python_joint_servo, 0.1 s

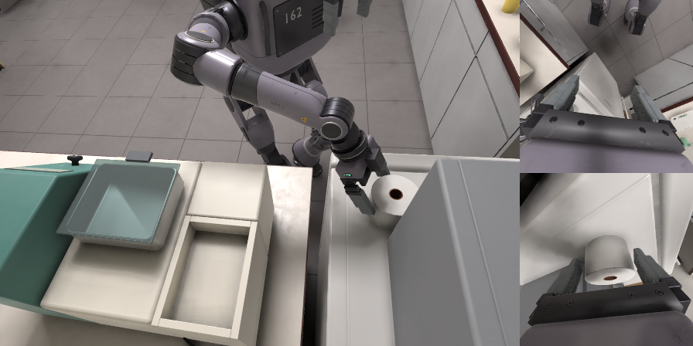R joints -63 147 51 77 113 -43 11, 626 -221 58, 46 22 -86, -41 91 1, 94. L joints 135 -1 -93 75 -46 98 -103, 338 -46 257, 0 0 -100, 0 100 0, 94. Torso joints 275. Camera 793 -570 648, -51 26 -82, 59 80 -12
right.servo_j([-1.107, 2.561, 0.890, 1.351, 1.964, -0.757, 0.192])
right.gripper.move(0.094)
left.servo_j([2.350, -0.013, -1.630, 1.306, -0.798, 1.705, -1.792])
left.gripper.move(0.094)
torso.move(0.275)

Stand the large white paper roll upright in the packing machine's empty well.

right.servo_j([-1.064, 2.571, 0.824, 1.454, 1.782, -0.645, 0.514])
